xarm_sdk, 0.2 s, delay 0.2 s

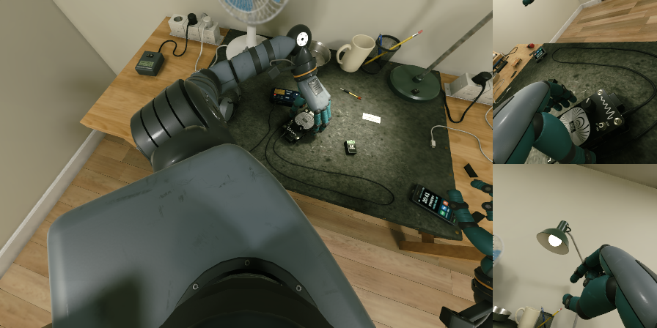R 452 -75 197, 33 91 -23, 21 17 96, 10, tips 15 29 125, 15 64 125, 6 44 75, -10 40 66, -21 39 59. L 390 251 32, -3 -10 -99, -24 97 -9, 82, tips 15 2 125, 21 -95 126, 4 -95 126, -12 -96 122, -28 -96 106. Camera 79 51 483, 16 32 -93, 89 -45 0
right.set_servo_cartesian([451.6, -74.8, 196.7, 103.6, -7.8, 158.2])
right.set_gripper_position(88)
right.move_thumb(14.7, 28.8, 124.6)
right.move_index(15.4, 63.9, 125.5)
right.move_middle(6.1, 43.6, 74.6)
right.move_ring(-9.9, 40.2, 65.9)
right.move_little(-21.5, 39.3, 59.4)
left.set_servo_cartesian([390.2, 251.1, 31.9, -175.0, -3.1, -166.6])
left.set_gripper_position(729)
left.move_thumb(15.2, 2.3, 124.6)
left.move_index(21.3, -95.1, 125.6)
left.move_middle(3.5, -95.1, 125.6)
left.move_ring(-12.5, -95.5, 121.8)
left.move_little(-27.5, -96.4, 106.3)

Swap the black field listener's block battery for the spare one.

right.set_servo_cartesian([451.7, -74.6, 196.8, 103.5, -7.8, 158.2])
right.move_thumb(14.8, 28.7, 124.6)
right.move_index(15.2, 64.5, 125.6)
right.move_middle(6.1, 43.5, 74.6)
right.move_ring(-9.9, 40.3, 65.4)
right.move_little(-21.3, 39.3, 59.5)
left.set_servo_cartesian([390.0, 249.8, 29.8, -175.0, -3.1, -166.6])
left.set_gripper_position(685)
left.move_thumb(15.2, -1.8, 124.6)
left.move_index(21.3, -91.1, 125.6)
left.move_middle(3.5, -90.1, 125.6)
left.move_ring(-12.5, -91.5, 121.8)
left.move_little(-27.5, -83.4, 109.3)
